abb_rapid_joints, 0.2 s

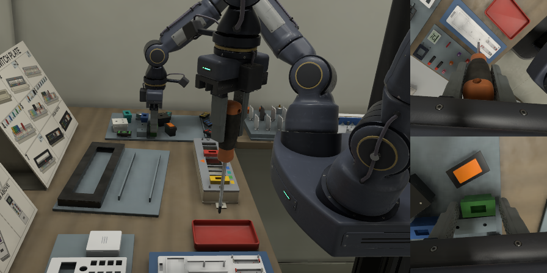R joints 32 39 16 92 -39 50 7, 478 -374 42, 0 0 -100, 3 100 0, 56. L joints -41 1 -35 106 -20 77 -41, 364 251 281, 0 0 -100, -79 -61 1, 33. Torso joints 507. Base. Camera 481 869 529, -12 -91 -38, -99 10 7
T_ROB_R: MoveAbsJ [32.0,38.7,16.0,92.3,-39.1,49.9,7.3], vmax, fine, tool0;
T_ROB_R: g_MoveTo 55.6;
T_ROB_L: MoveAbsJ [-41.2,1.1,-34.9,105.6,-19.6,76.7,-41.0], vmax, fine, tool0;
T_ROB_L: g_MoveTo 32.9;
Set_torso [506.7];
Set_base [0.0,0.0,0.0];

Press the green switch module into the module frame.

T_ROB_R: MoveAbsJ [31.9,38.6,16.0,92.4,-39.0,49.9,7.4], vmax, fine, tool0;
T_ROB_R: g_MoveTo 16.5;
T_ROB_L: g_MoveTo 0.0;
